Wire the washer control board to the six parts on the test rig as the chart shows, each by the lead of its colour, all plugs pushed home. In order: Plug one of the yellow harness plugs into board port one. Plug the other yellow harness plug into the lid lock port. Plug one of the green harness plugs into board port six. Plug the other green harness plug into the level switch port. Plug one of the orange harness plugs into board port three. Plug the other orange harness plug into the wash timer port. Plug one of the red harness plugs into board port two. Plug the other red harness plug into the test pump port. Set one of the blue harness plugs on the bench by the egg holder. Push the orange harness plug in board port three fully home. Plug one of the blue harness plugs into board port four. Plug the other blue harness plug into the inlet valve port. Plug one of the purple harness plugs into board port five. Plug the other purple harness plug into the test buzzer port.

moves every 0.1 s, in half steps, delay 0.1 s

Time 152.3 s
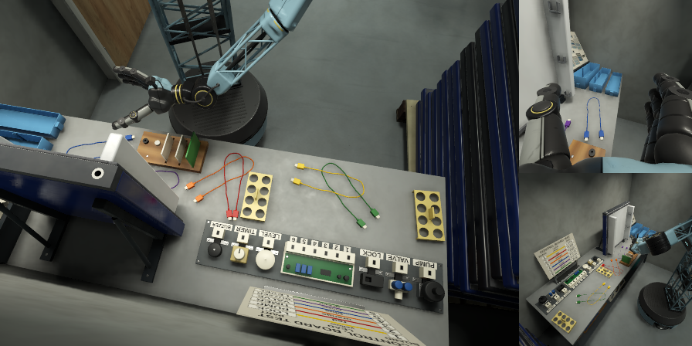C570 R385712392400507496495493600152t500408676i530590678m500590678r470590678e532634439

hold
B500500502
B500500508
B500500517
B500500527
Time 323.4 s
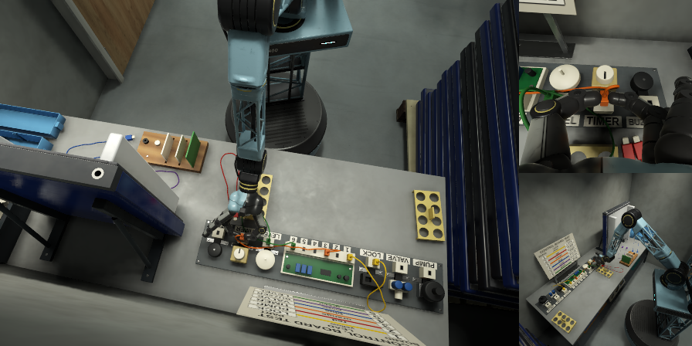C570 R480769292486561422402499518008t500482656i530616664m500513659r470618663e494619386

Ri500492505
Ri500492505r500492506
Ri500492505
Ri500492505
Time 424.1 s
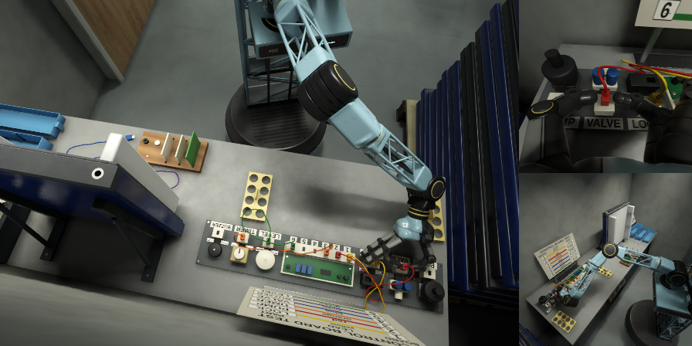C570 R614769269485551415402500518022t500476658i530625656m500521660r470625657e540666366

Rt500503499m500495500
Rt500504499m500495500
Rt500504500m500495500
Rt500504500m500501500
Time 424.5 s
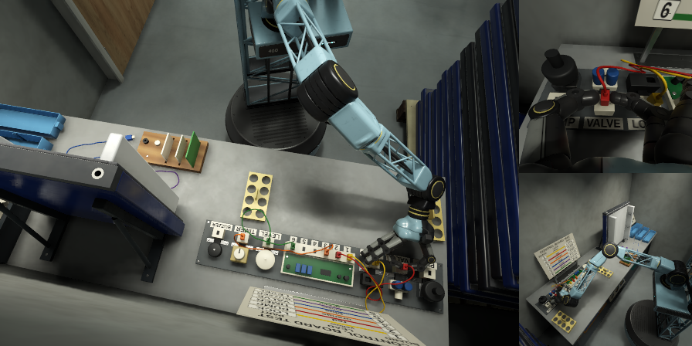C570 R614769269485551415402500518013t500479658i530625656m500516660r470625657e540666366

Rt500499500m500499500
Rt500505497i500496503m500488494r500496503
Rt500512492i500493506m500477486r500493506
Rt500517489i500493506m500472480r500493506
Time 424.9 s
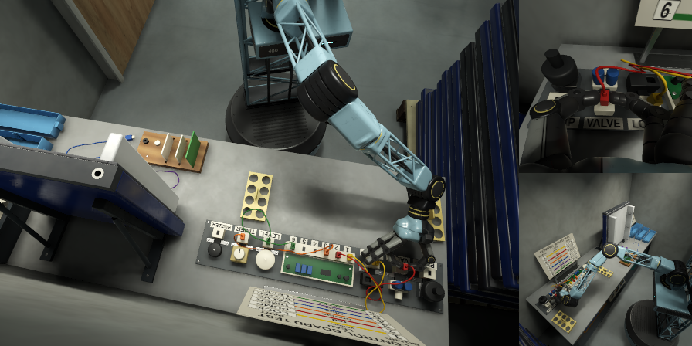C570 R614769269485551415402500518009t500481657i530623658m500513659r470623658e540665366

Ri500492506r500492506
Rt500517491i500492506m500472481r500492506
Ri500492505r500492506
Ri500492505
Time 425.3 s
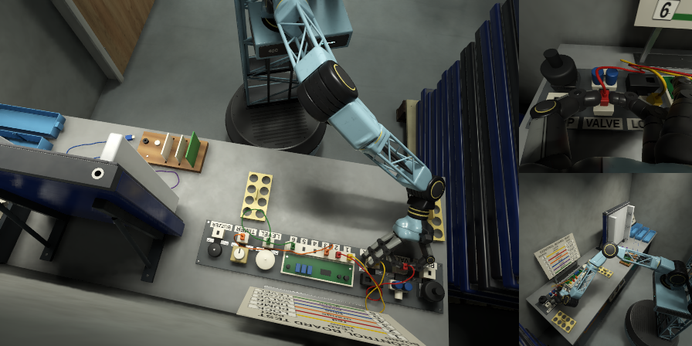C570 R614769269485551415402500518007t500482656i530613666m500513659r470618663e540666365

Ri500492505r500492506
Ri500492505
Ri500492505
Ri500491504m500472480
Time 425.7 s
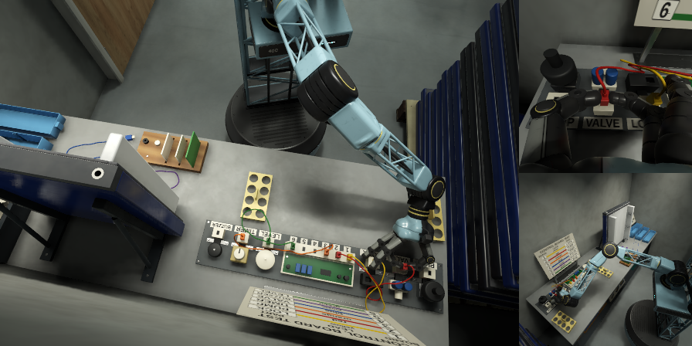C570 R614769269484551415402500518007t500482657i530604672m500513660r470617663e540666366

Rt500518490i500492504m500471480
hold
hold
hold
Ri500514492r500512490
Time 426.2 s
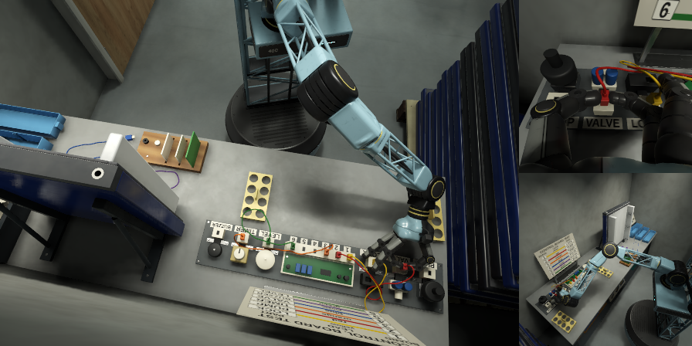C570 R614769269484551415402500518007t500482657i530596675m500513660r470617663e540666366

Ri500518490r500515486
Ri500517489r500515486
Ri500516488r500504496
Ri500514489m500470479r500498502
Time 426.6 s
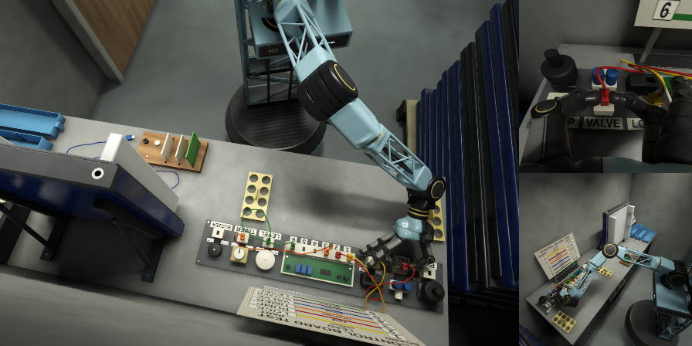C570 R614769269485551415402500518007t500483657i530614665m500513660r470631651e540665366

Ri500509493r500495505
Ri500504496
Ri500501499
hold
hold
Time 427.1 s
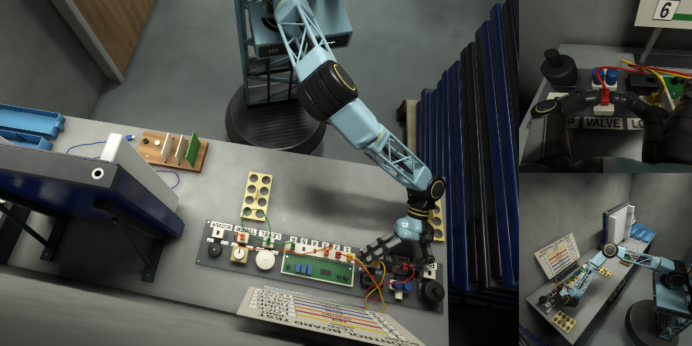C570 R614769269485551415402500518007t500483657i530626655m500513660r470626655e540665366

R500498500
R500494500
R502486500
R502476500
R506462503502498504500
R510446501503498506500
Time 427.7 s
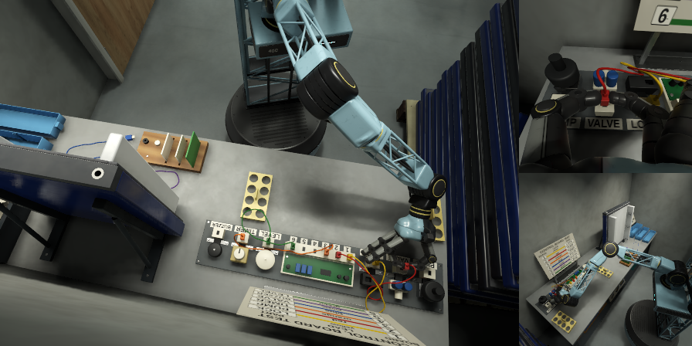C570 R614766270485551415402500517007t500483657i530626655m500513660r470626655e540664366

R522432496503500506500
R535436491503502506500
R552454485
R562478480502502500500
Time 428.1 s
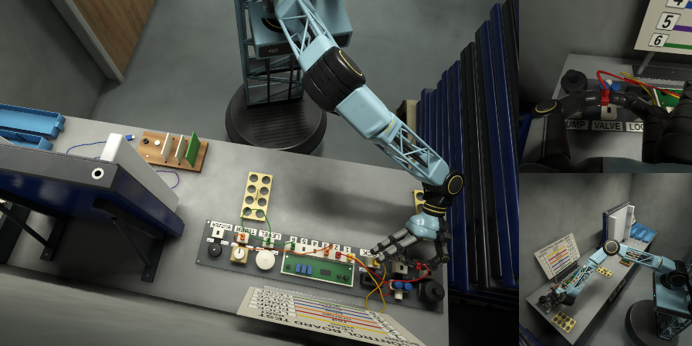C570 R619754269483552416402495517007t500483657i530626655m500513660r470626655e542657368

R564514478498502496500e550550501
R558540478497502494500
R544554484497498494500
R529550489497496494500
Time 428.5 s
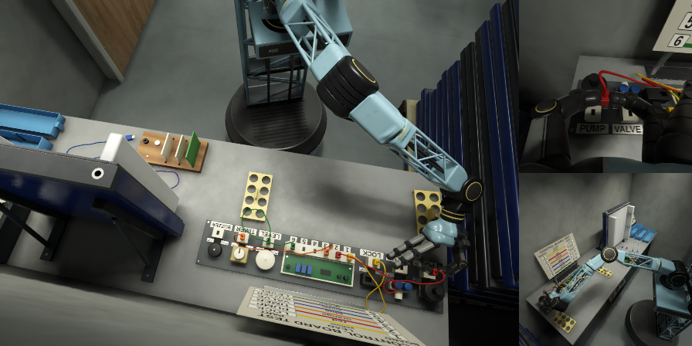C570 R632757264483552417402497519007t500483657i530626655m500513660r470626655e552665369

R513538495
R506524499
R502510500498500500500
hold
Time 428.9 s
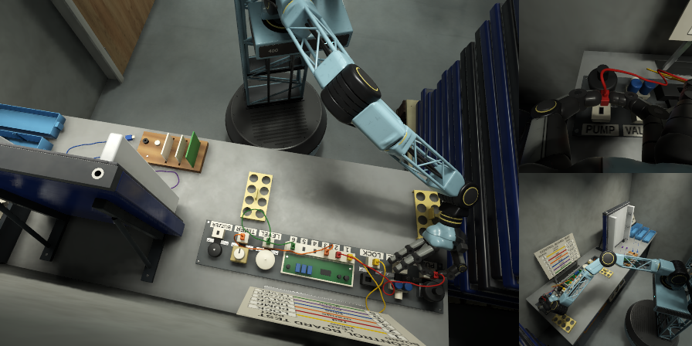C570 R635764263485552416401499517007t500483657i530626655m500513660r470626655e556672369

hold
hold
hold
R502502502
R503504506500504502500
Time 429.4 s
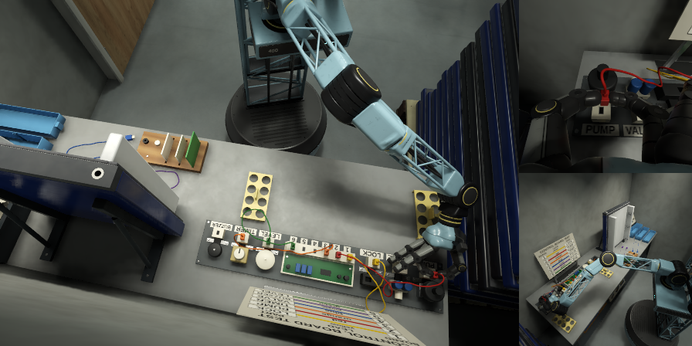C570 R635764263485551416402499517007t500483657i530626655m500513660r470626655e556673369

R505506509500508504500
R505508509499508506500
R503508508499508506500
R505506511501508506500
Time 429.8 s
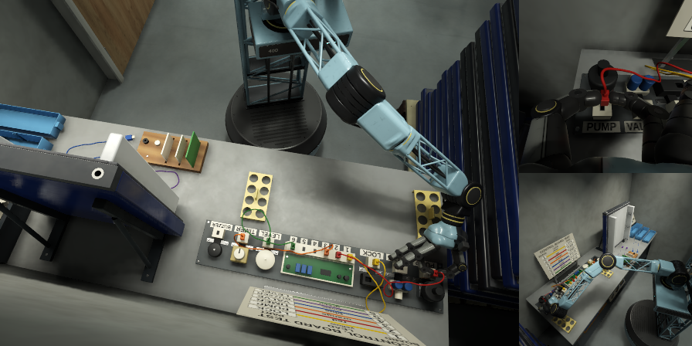C570 R635766264480551416402497522007t500483657i530626655m500513660r470626655e560675370

R503508506
R502510502500504502500
R498512500
R502512502
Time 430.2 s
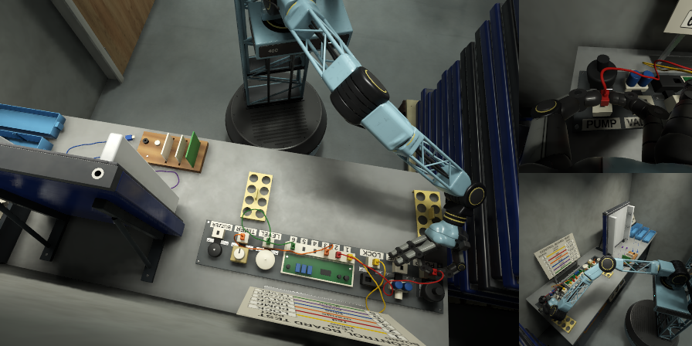C570 R636767266475551417403494525007t500483657i530626655m500513660r470626655e563677371

R500510502
R500498500
hold
hold
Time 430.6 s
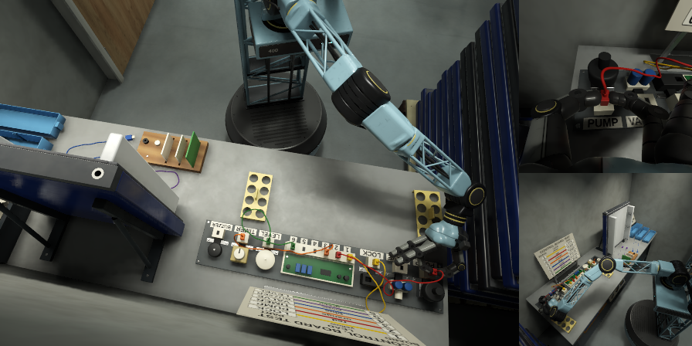C570 R636768266475550417403495525007t500482657i530626655m500513660r470626655e564678371

hold
R500500500
hold
R500502500
R500506502
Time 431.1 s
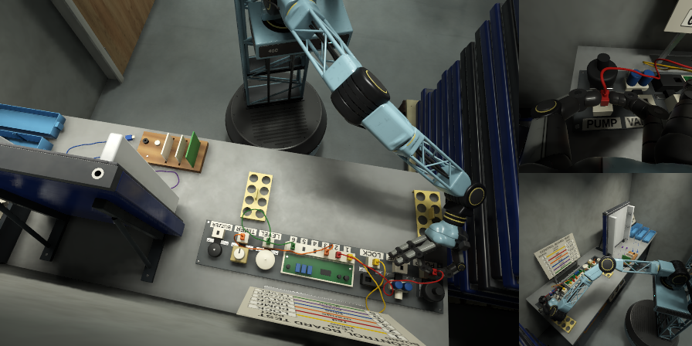C570 R636768266475550417403494525007t500482657i530626655m500513660r470626655e564678371

R500510502
R498514502
R498512500
R500500500
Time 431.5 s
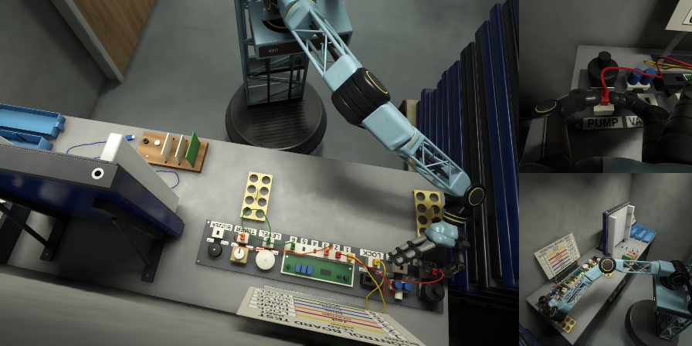C570 R636769266476550417403495525007t500482657i530626655m500513660r470626655e564679371

R498498500
hold
hold
hold
hold
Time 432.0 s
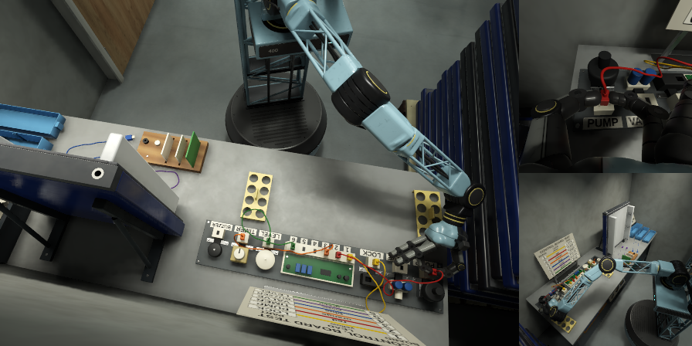C570 R636769266476550417403495525007t500482657i530626655m500513660r470626655e564679371

hold
R496502500
R496506500
R496510500
R496516498
R496520498
R496524498
R496526498
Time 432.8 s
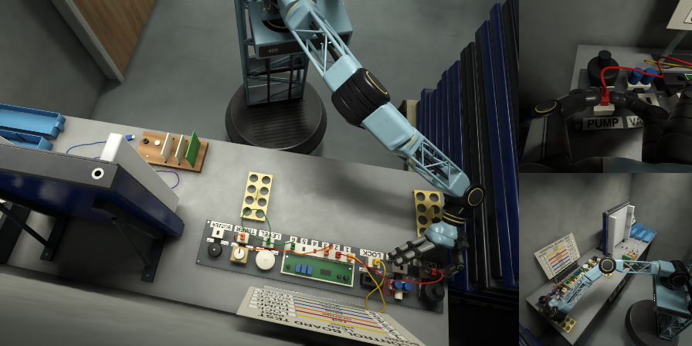C570 R636769265476550417403495525007t500482657i530626655m500513660r470626655e565679371

R496526498
hold
hold
R496506500
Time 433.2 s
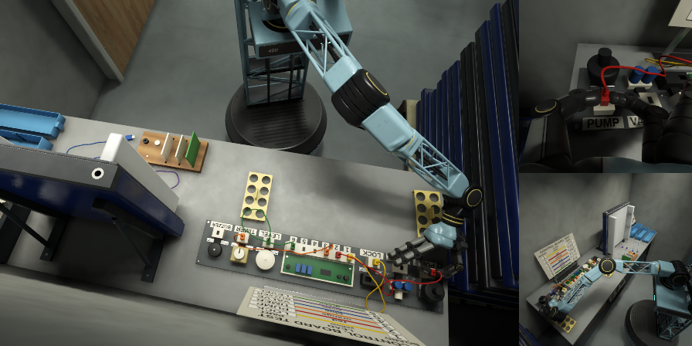C570 R636771265476550417403495525007t500482657i530626655m500513660r470626655e565680371

R496496500
R496494500
hold
hold
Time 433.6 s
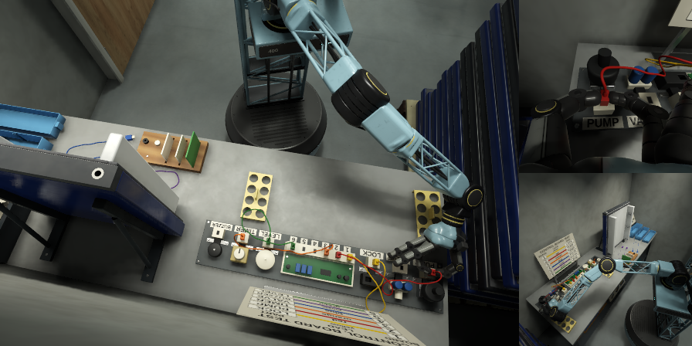C570 R636770265476551417403495525007t500482657i530626655m500513660r470626655e564680371

Rt500509495m500484491
Rt500500499m500499500
Rt500499500m500499500
Rm500500499
Rt500500499m500500499
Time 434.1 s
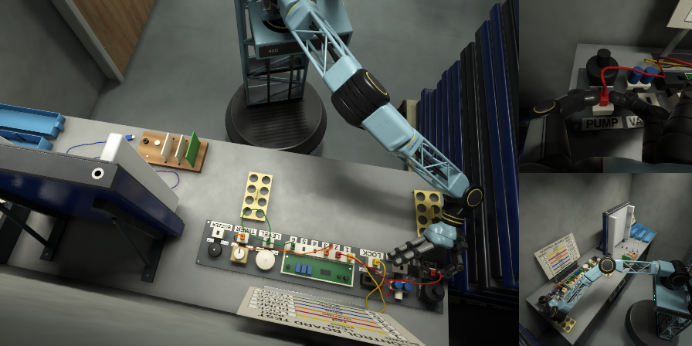C570 R636770265475550417403494525011t500480658i530626655m500514661r470626655e564679371

Rt500499499m500501499
Rt500496499m500505499
R500498500t500492500i500499501m500511499r500499501
Rt500487502m500512500
Rt500492501r500499501
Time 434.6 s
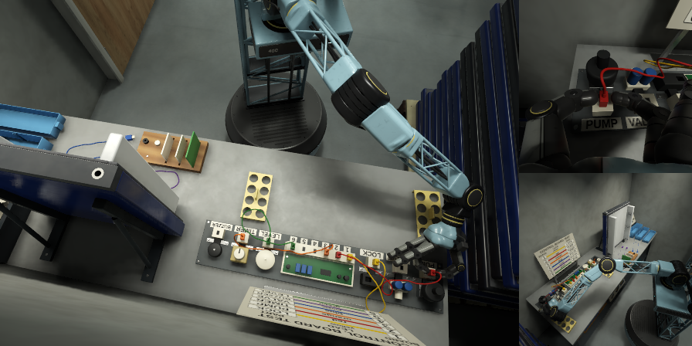C570 R636770265475550417403494525019t500476657i530626656m500519660r470626655e564679371

Rt500497500r500499501
Rt500501500
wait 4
R501496506
R505490515
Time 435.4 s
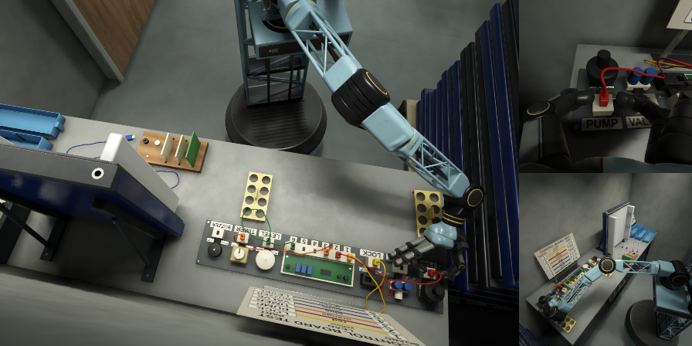C570 R636770265475550417403494525034t500470658i530625656m500527660r470625657e564679371

R507482527500502498500
R510472537
R513458548
R511446555500502500500
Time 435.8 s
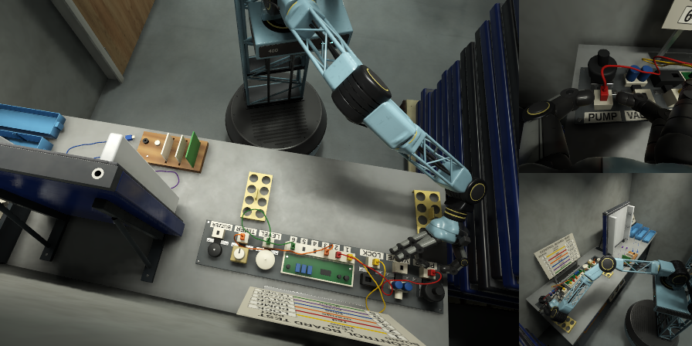C570 R637767270475551417404495526034t500470658i530625656m500527660r470625657e564675371

R498440558500506500500
R480442556502510500500
R455446554504514500500
R429454549504518498500
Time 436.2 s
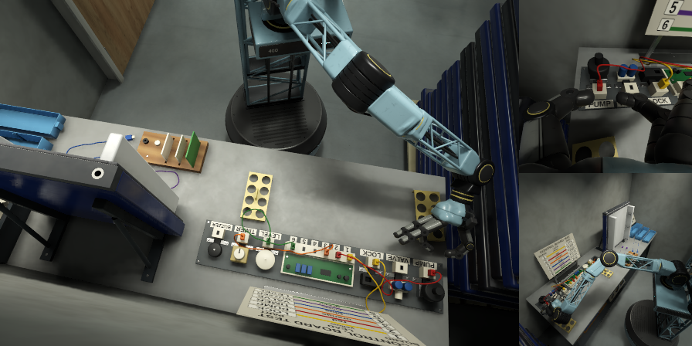C570 R638757280474550418404496528034t500470658i530625656m500527660r470625657e562664372

R401468549506522499500
R385482547508526499500e429456491
R377488548508528499500
R373492548506528497500
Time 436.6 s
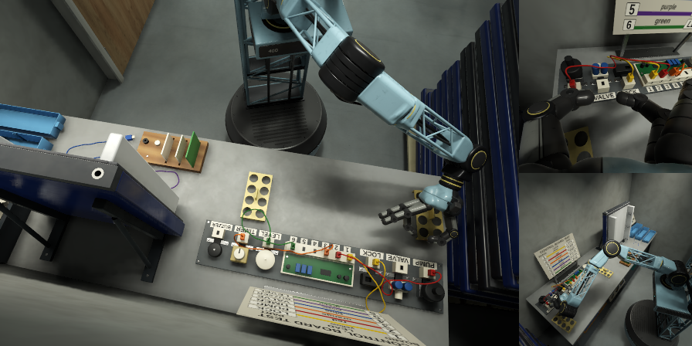C570 R622749291465553423408496539034t500470658i530625656m500527660r470625657e550652372

R373490550506528497500
R371492550508528497500
R371492548508530499500e419466502
R371492548508530499500e417470504
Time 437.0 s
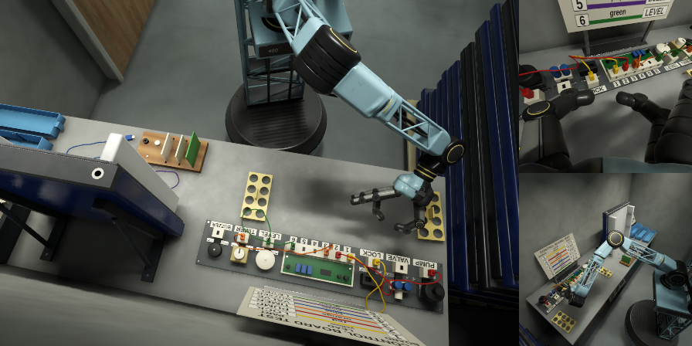C570 R594747302453558433417497556034t500470658i530625656m500527660r470625657e534643371

R371492548508528497500e415468508
R371492548509528495500e410464513
R367494545509528493500e406464517
R367496543511526491500e399466522
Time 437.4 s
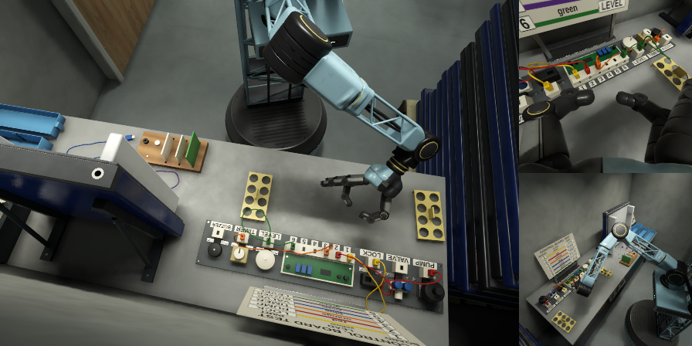C570 R568746312444562445428497570034t500470658i530625656m500527660r470625657e517636373

R367494541513524489500e391466529
R365496541513524487500e386466537
R364496539514524485500e381466545
R364498537514522483500e378468552
